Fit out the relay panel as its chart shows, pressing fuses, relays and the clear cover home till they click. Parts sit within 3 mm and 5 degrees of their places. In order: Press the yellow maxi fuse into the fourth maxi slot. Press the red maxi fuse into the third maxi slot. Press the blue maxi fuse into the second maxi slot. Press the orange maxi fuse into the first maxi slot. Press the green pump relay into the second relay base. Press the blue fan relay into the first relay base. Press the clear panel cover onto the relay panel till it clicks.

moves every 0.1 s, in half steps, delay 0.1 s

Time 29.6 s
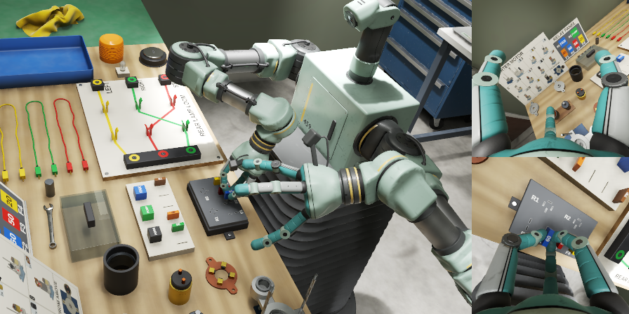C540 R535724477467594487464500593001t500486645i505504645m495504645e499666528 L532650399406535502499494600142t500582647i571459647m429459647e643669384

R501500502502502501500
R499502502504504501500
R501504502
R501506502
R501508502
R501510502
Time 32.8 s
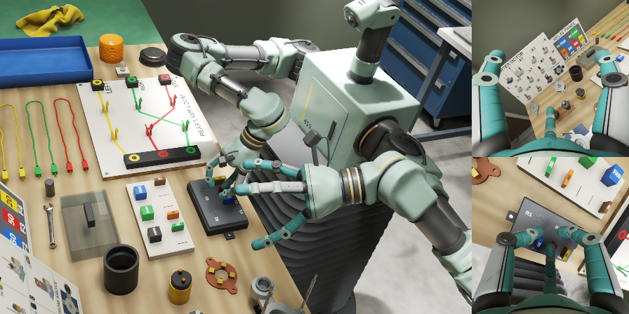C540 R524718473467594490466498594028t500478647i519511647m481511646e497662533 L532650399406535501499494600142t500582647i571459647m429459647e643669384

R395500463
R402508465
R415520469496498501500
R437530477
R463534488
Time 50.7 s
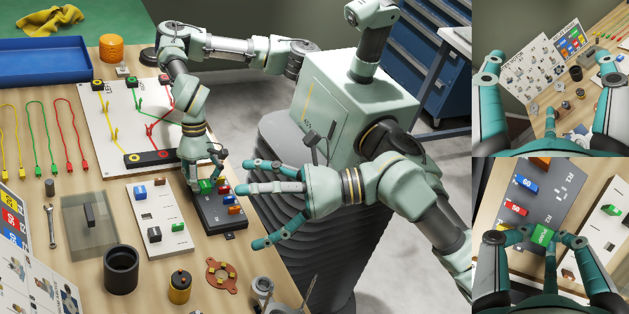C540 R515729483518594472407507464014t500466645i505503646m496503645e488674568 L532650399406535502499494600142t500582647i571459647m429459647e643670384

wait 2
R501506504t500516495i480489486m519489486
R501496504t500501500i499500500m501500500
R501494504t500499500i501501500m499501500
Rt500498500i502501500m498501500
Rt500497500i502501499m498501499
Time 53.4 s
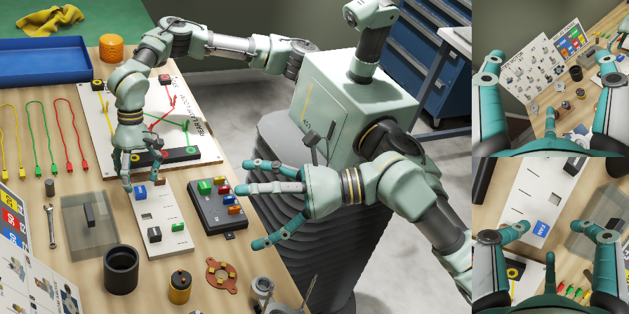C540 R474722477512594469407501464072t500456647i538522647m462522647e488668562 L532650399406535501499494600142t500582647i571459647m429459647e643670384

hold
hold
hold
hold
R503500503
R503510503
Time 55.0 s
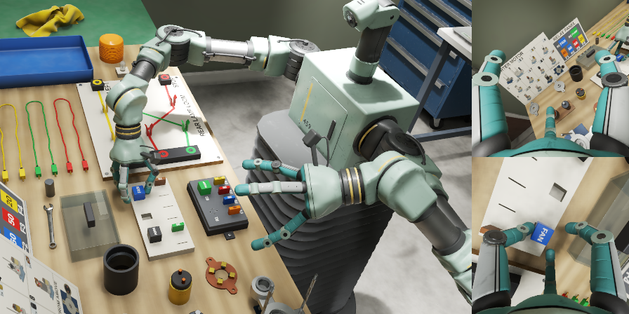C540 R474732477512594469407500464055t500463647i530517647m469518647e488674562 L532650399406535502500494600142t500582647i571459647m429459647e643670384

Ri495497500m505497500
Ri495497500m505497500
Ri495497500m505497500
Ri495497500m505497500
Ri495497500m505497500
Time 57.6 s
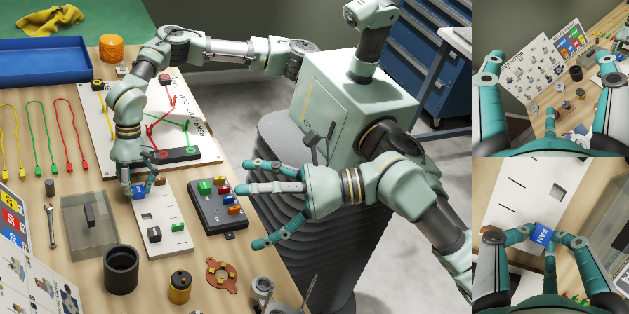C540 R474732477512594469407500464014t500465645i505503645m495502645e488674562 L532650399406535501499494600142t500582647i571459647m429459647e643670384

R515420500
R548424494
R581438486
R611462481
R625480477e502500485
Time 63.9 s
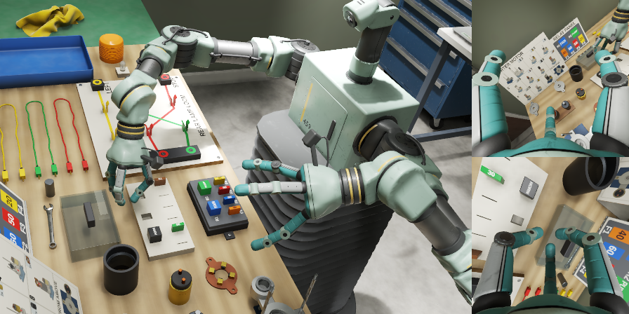C540 R467716454497592461406484470020t500480645i514508644m484509644e492666544 L532650399406535501499494600142t500582647i571459647m429459647e643670384

R402502481t500495502
R427506486496504507500
R450508492i501501501
R472508498
hold
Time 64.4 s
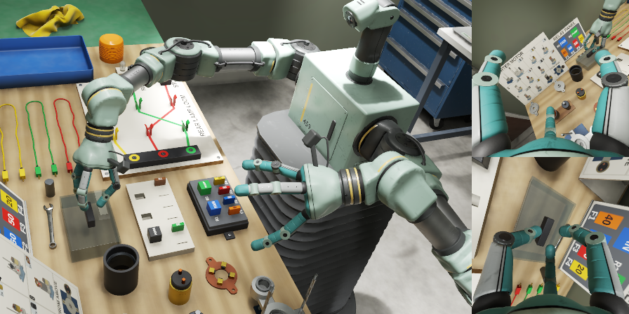C540 R452718451492591459406479472034t500475647i522513646m478512646e495668535 L532650399406535501499494600142t500582647i571459647m429459647e643670384

hold
hold
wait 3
R505498503
hold
hold
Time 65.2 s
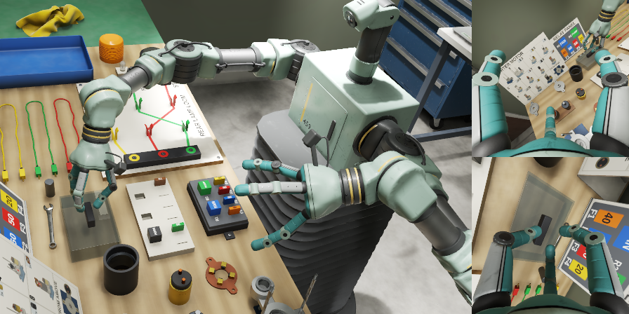C540 R451718451492591459406479473034t500475647i522513647m478512646e496669534 L532650399406535501499494600142t500582647i571459647m429459647e643670384

hold
R504508505
R506520505
R506534505
R503538503t500504500i496498500m503498500
R503534503t500505500i496497500
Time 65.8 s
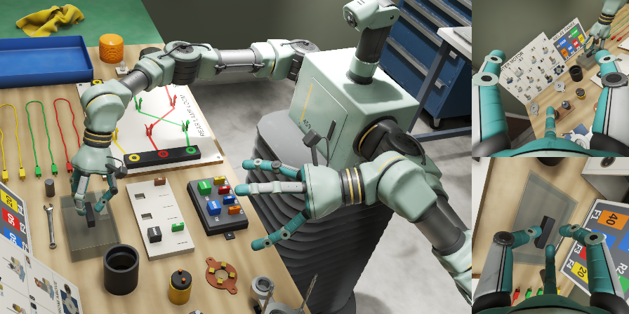C540 R452722451491591459406479473034t500475647i522513647m478512646e495670535 L532650399406535501499494600142t500582647i571459647m429459647e643670384

R501526504t500505500i496497500m504498500
Rt500505500i495497500m504498500
Rt500499500i495497500m504498500
Rt500499500i495497500m504498500
Ri494496499m504497500
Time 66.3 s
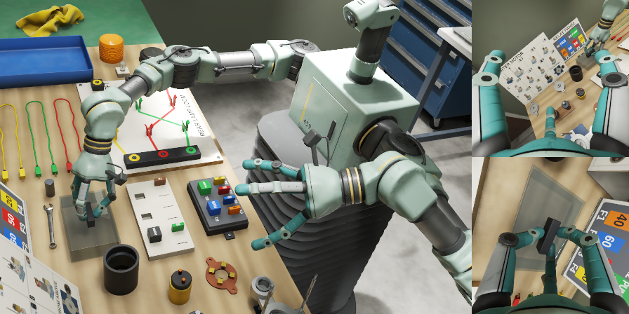C540 R452726451491591459406479473023t500479647i515509647m484510647e495673535 L532650399406535501499494600142t500582647i571459647m429459647e643670384

R503500503i494496499m504497500
Ri494496499m505497500
Ri494496499m505496500
Ri494495499m506496499
Ri493495499m506495499
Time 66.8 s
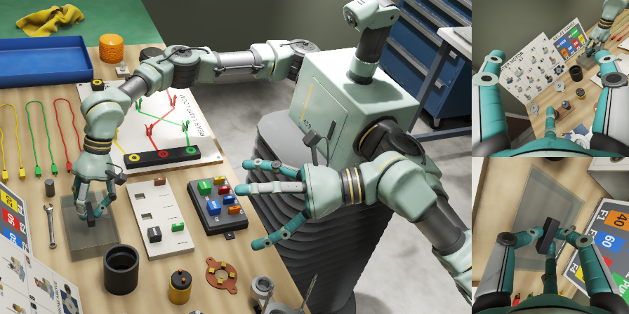C540 R452726451492591459406479473017t500478647i511508648m488508648e495673535 L532650399406535502499494600142t500582647i571459647m429459647e643670384

Ri493495499m507495499
Ri493495498
Ri496496497
Rt500517493i478486484m520487485
Rt500531483i464478465m535479466
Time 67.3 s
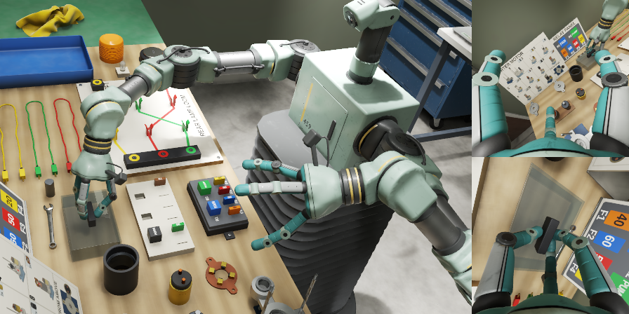C540 R452726451492591459406479473013t500477647i508506649m491506649e495673535 L532650399406535501499494600142t500582647i571459647m429459647e643670384

R503492503t500539472i457473447m541475448
R503474503t500538473i459474448m540475450
R503450503i460473449m539475451
R503424503t500533479i463476459m536477461
R517408507t500528484i468478468m531480470
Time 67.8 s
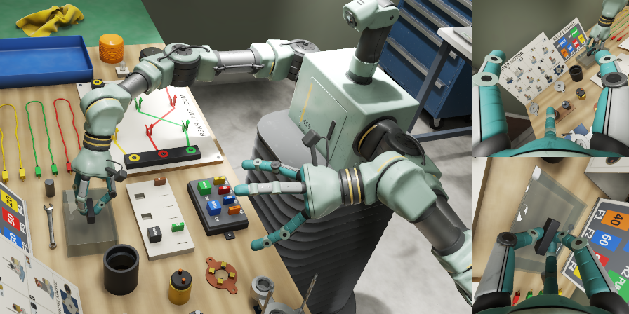C540 R452721451492591459406479473007t500480646i504505646m495505646e495670535 L532650399406535502499494600142t500582647i571459647m429459647e643670384

R541406517t500531481i465477463m534478465
R572422531499500498500t500534477i462475456m537476458e482458560
R596448542t500537474i460474450m539475452e476474578
R615472549501500496500
R622488551
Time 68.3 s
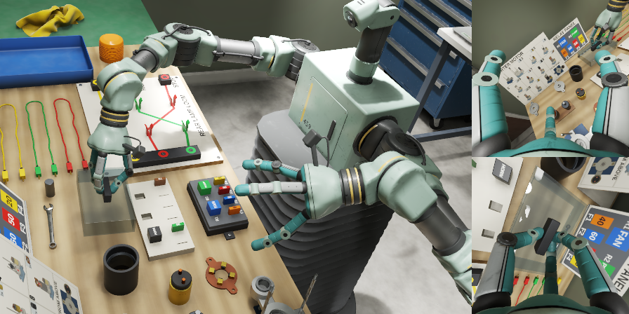C540 R463708455492591459406479473007t500480646i504505646m495505646e493662543 L532650399406535502500494600142t500582647i571459647m429459647e643670384

R626496550
R628498549501500498500
R628498549
R628496549501500496500
R626496550
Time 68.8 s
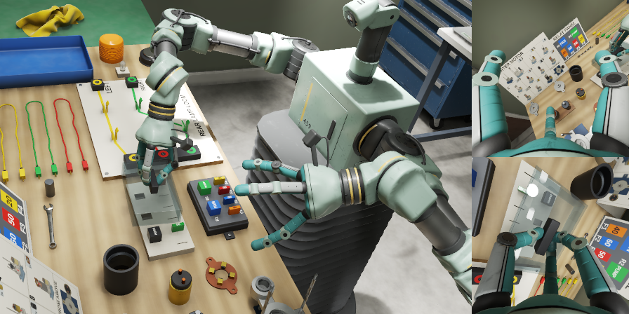C540 R490707465493591459406481473007t500480646i504505646m495505646e490659559 L532650399406535502500494600142t500582647i571459647m429459647e643670384

R624496550501500496500
R624498550
R624498550503500495500
R619502548
R609506542
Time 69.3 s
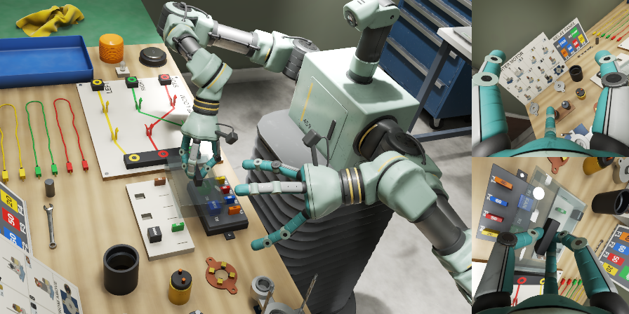C540 R515707475495592460405483473007t500480646i504505646m495505646e490657563 L532650399406535502500494600142t500582647i571459647m429459647e643670384

R586518535501500498500
R555532523e495530485
R529542514501500498500e491540492
R512540507e494534493
R505528503
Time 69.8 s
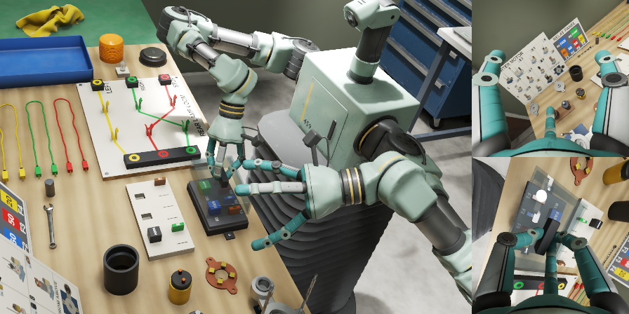C540 R526713479496592461405484473007t500480646i504505646m495505646e490659561 L532650399406535502499494600142t500582647i571459647m429459647e643670384

R503514503
hold
hold
hold
hold
hold
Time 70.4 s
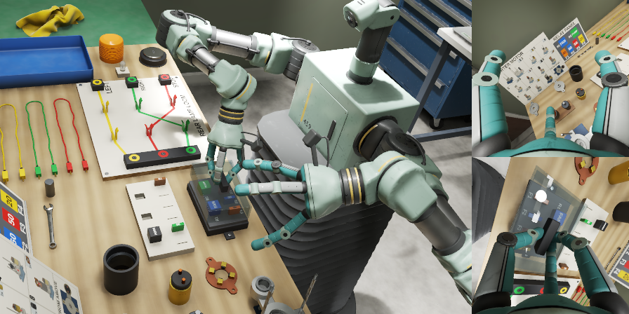C540 R527716479496592461405485473007t500480646i504505646m495505646e490662560 L532650399406535501499494600142t500582647i571459647m429459647e643670384

hold
R499496502
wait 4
R500498500499496498500
R499500498498492499500
R499500498498488499500
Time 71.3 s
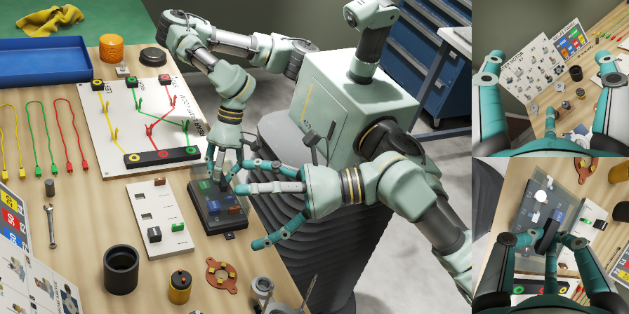C540 R526716479497592461405485472007t500480646i504505646m495505646e489662561 L532650399406535502499494600142t500582647i571459647m429459647e643670384

R501502498498488499500
R502502499
R502504499499494498500i461473451m539476454
R501504502
R501506502
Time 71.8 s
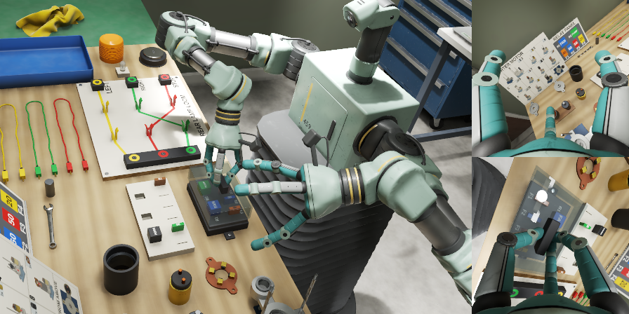C540 R526717478500592460407486466007t500480646i504505646m495505646e489664561 L532650399406535502499494600142t500582647i571459647m429459647e643670384

R501508504500500500500
R501510504
R501512504
R501516502
R501520502t500537473m539475452
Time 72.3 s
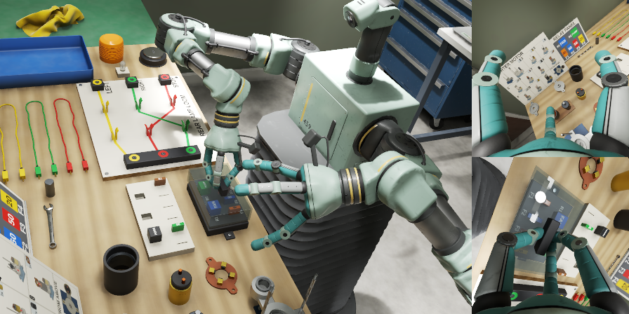C540 R526719478501592460407486466007t500480646i504505646m495505646e489665561 L532650399406535502499494600142t500582647i571459647m429459647e643670384

R501524502
R501524504
R501528504
R501530502t500537475i460474450
hold
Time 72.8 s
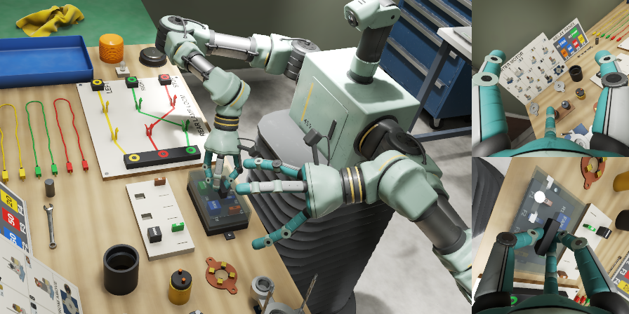C540 R526721478500591459407485466006t500480645i504505646m495505646e489667561 L532650399406535501499494600142t500582647i571459647m429459647e643670384

hold
Rm539475453
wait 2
R499510502t500520490i475484480m524485481
R499496502t500499500i499500500m501500500
R501494502t500499500i501500500m499500500
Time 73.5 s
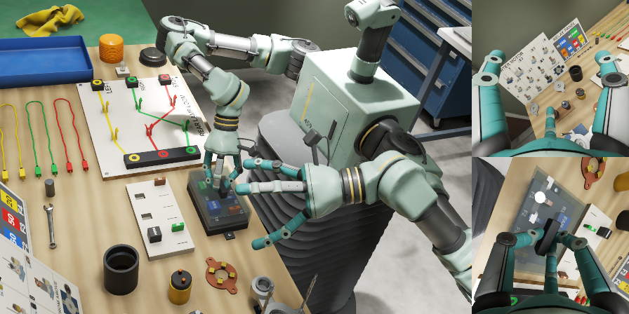C540 R526721478501591459407486466007t500480645i504506647m495506646e489667561 L532650399406535501499494600142t500582647i571459647m429459647e642670384

R501494502t500498500i502501500m498501500
Rt500498499i502501499m498501499
Rt500493500i510505500m490505500
Rt500489500i515507499m487507500
Rt500492501i514506500m487506500
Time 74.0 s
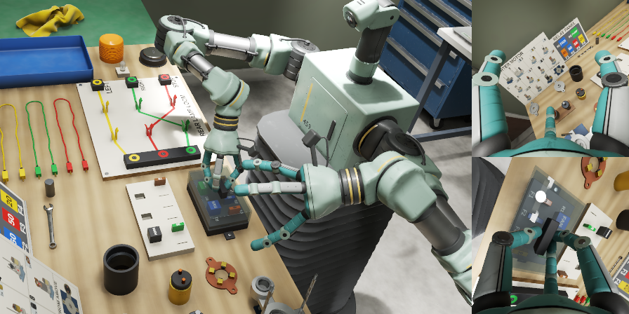C540 R526720478501592460407486466016t500475645i508508647m491508646e489666561 L532650399406535501499494600142t500582647i571459647m429459647e643670384

R501496502t500498501i509503500m492503500
R501484502t500501501
R501468502t500500501i508503500m491504501
R501444504t500499500
R503424510i506503500
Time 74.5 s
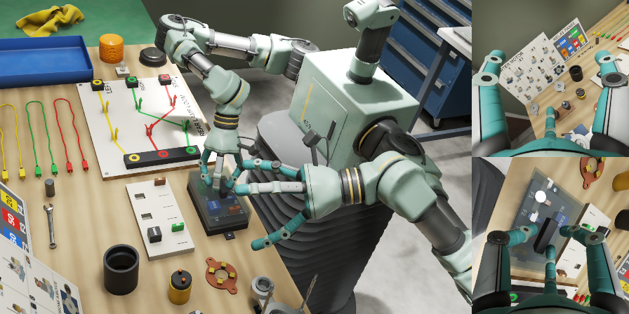C540 R526719478501592460407486466040t500468647i523514647m478513646e489665561 L532650399406535501499494600142t500582647i571459647m429459647e643670384

R501406525
R501398544
R501404560
R503418566
R503438560
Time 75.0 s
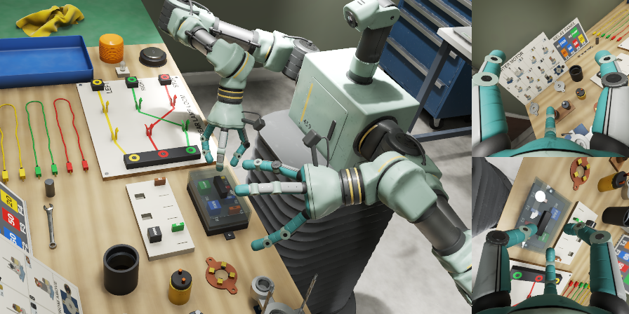C540 R526700484500592460407486466050t500467646i528516647m471517647e491652570 L532650399406535502500494600142t500582647i571459647m429459647e643670384

R501456546
R502474529
hold
hold
hold
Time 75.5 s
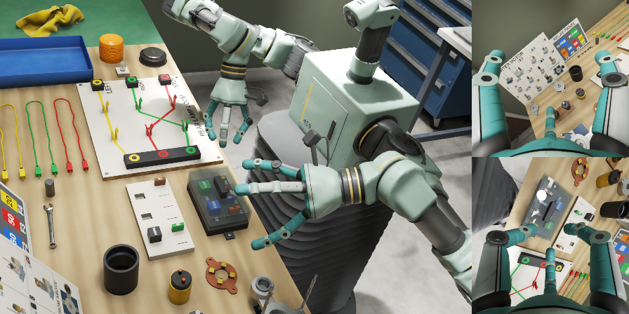C540 R526693491501592460407486466050t500467646i528516647m471517647e492649575 L532650399406535502500494600142t500582647i571459647m429459647e643670384

hold
hold
hold
hold
hold
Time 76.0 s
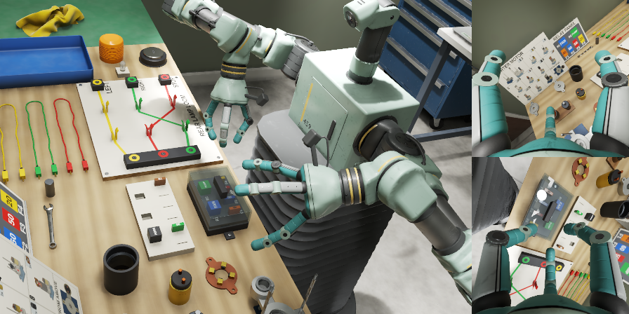C540 R526693491501592460407486466050t500467646i528516647m471517647e492649575 L532650399406535501499494600142t500582647i571459647m429459647e643670384

hold
hold
